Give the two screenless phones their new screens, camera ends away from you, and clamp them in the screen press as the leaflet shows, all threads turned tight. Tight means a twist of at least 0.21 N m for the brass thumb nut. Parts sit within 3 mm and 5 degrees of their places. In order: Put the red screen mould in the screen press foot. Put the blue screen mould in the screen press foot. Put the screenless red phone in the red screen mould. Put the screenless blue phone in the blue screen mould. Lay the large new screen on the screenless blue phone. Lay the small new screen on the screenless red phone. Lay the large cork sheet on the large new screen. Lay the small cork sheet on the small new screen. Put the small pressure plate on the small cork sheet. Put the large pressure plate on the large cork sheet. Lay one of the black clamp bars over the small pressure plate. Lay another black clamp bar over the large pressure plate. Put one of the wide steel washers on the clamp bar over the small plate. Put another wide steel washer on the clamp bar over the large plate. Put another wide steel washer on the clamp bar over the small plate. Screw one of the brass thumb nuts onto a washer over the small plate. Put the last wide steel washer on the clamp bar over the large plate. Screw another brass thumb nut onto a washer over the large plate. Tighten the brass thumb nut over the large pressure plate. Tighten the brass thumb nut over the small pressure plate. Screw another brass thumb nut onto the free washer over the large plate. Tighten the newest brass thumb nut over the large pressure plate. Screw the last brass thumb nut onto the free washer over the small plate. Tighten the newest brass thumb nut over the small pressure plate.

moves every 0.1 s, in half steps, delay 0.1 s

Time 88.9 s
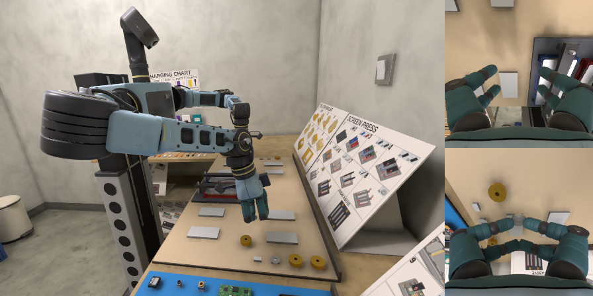C517 R515590370526596495519500598011t519486609i519514609m481506607r481494607e442513326 L512586467495600500481499402054t519532617i519462623m481463622r481538623e496522539

R502488622 L580510606503500506500t500492494i500510489m500509490r500490489e470490544
R502490622 L579516608503500506500t500491497i500509493m500508494r500492493e476496532
R502490622 L580518606503500506500t500497499i500509497m500508497r500492497
R504492620 L580518606503500506500t500496500i500503499m500503499r500497499
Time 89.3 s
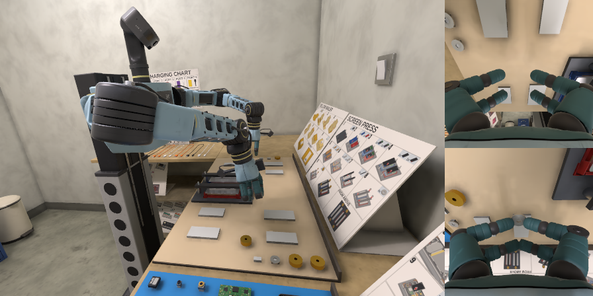C517 R516588393526597495519500598011t519486609i519514609m481506607r481494607e459511337 L528588488490600501481499402028t519521609i519477610m481477610r481524610e490520549

R504492617 L579518602t500499500i500502500m500502500r500498500
R501494606 L569518592503500503500t500497499i500502498m500503498r500497498
R500496591 L558518578503500503500t500499500i500501500m500501500r500499500
R498498566 L542516557t500498499i500503498m500503498r500497498
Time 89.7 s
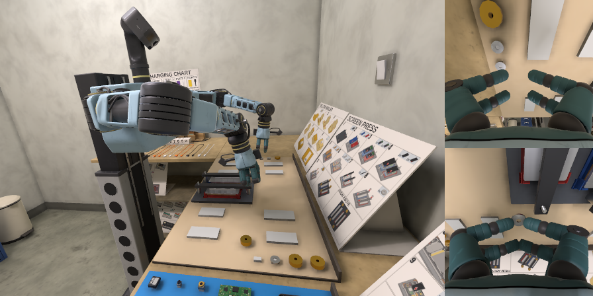C517 R516587412525597495519500598011t519486609i519514609m481506607r481494607e471513349 L541592505487599502481499402023t519519609i519479609m481480609r481520609e489521550

R500500545 L530512538501500501500t500500501i500502500m500501500r500499500
R498500524 L514506520t500501500
L504502507t500501500m500500501
Li500500501
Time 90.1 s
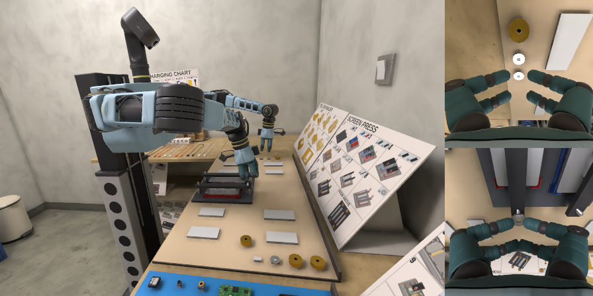C517 R517588418526597495519500598011t519486609i519514609m481506607r481494607e474513353 L545593510486599502481499402022t519519609i519481608m481481609r481520609e489522550

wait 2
L499498499
hold
R497500494
hold
R497500494
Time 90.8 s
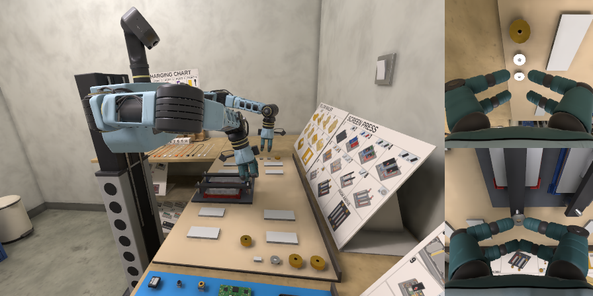C517 R517588418526597495519500598011t519486609i519514609m481506607r481494607e474513353 L545593510486599502481499402022t519519609i519481609m481481609r481520609e489522549

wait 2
R499500499
hold
R499502499 L499504499
R499504499 L497512497
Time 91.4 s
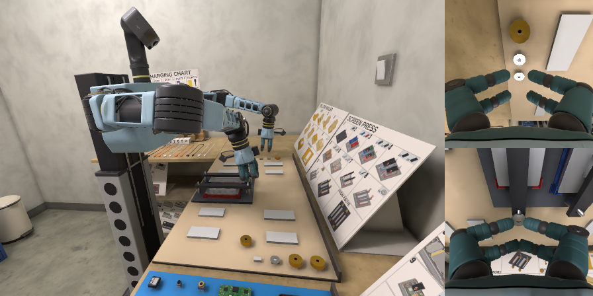C517 R517588418526597495519500598011t519486609i519514609m481506607r481494607e473514352 L545594510486599502481499402022t519519609i519481609m481481609r481520609e489522549

R499508499 L497520497
R499510499e506500506 L496526499
R499510499 L497530500501500499500
R500508500500500500500 L497530500
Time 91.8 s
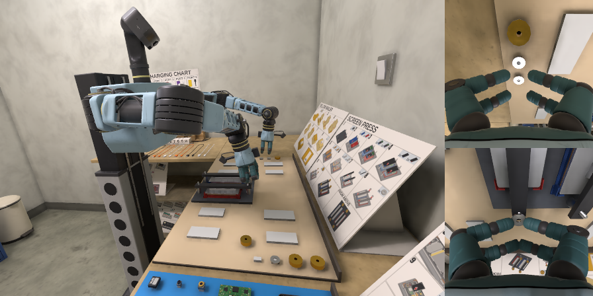C517 R517589417526597495519500598011t519486609i519514609m481506607r481494607e473514353 L545597510486599502481499402022t519519609i519481609m481481609r481520609e490523549

R497510500 L499526499
R497510500 L499522499
R497512500 L499516499
R499510499 L499510499
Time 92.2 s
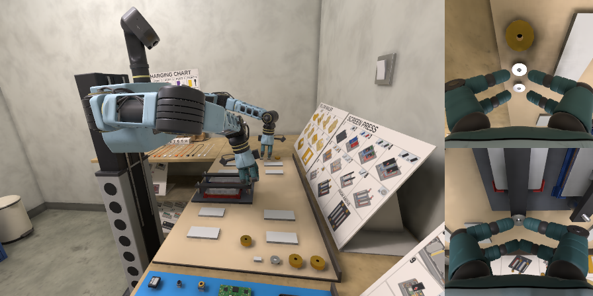C517 R517591418525597495519500598011t519486609i519514609m481506607r481494607e474514353 L545602510487599503481500402022t519519609i519481609m481481609r481520609e490525548

hold
R497504497
hold
hold
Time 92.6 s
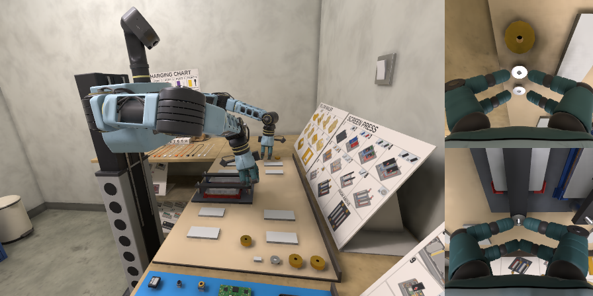C517 R517592418525597495519500598011t519486609i519514609m481506607r481494607e474515354 L545603510487599503481500402022t519519609i519481609m481481609r481520609e490525548

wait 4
L496498496
hold
hold
L497496497
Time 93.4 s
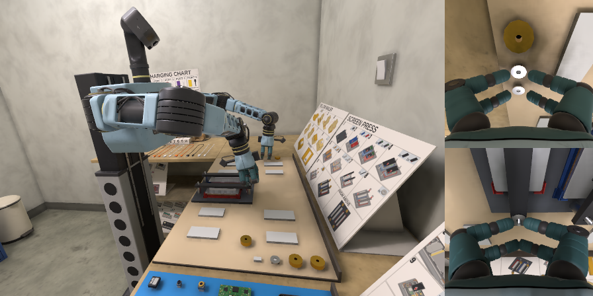C517 R517592418525597495519500598011t519486609i519514609m481506607r481494607e474515353 L545603510487599503481500402022t519519609i519481609m481481609r481520609e490525548

hold
hold
R499500499t500504498i500493496m500496498r500503499 L499500499t500497500i500504500m500504500r500497500
R499496499t500502499i500497498m500499499r500501499 Lt500495500i500505500m500505500r500495500
R499488499t500499500i500501500m500501500r500499500 Li500505500m500505500
